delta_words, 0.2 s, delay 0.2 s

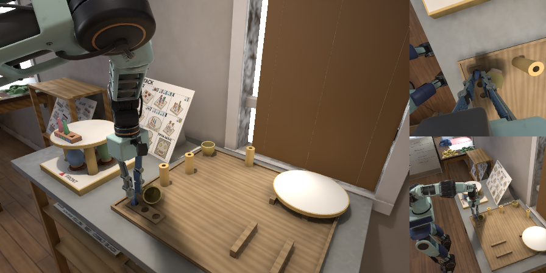R -198 472 613, 0 100 -1, 58 1 81, 20. Base. Camera 539, 1 44 90, 100 -2 0

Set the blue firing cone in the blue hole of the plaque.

R down 11 tipaway 0 open 1 B500500500
